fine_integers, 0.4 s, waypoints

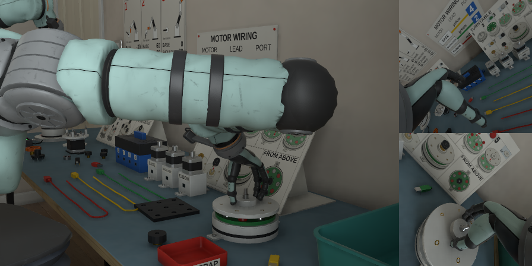R 512 -247 71, 0 0 -100, 96 -29 0, 51, tips 13 7 105, 20 70 105, 5 71 105. L 479 292 308, -1 0 -100, -100 0 1, 81, tips 13 10 103, 18 -89 104, 3 -90 105. Base. Camera -202 -724 339, 76 64 -16, 64 -76 0
51218,-24729,7109,-25258,-18648,-4,5056,1251,732,10475,1974,7034,10544,543,7061,10532,47880,29178,30778,22188,-22169,-42,8060,1271,1032,10331,1782,-8903,10426,342,-8953,10525,0,0,0

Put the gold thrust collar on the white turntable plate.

51218,-24754,11125,-25256,-18647,-2,5021,1250,814,10474,1971,7057,10544,550,7083,10535,47896,29178,30773,22184,-22163,-35,8060,1271,1032,10331,1782,-8903,10426,342,-8953,10525,3,-4,0
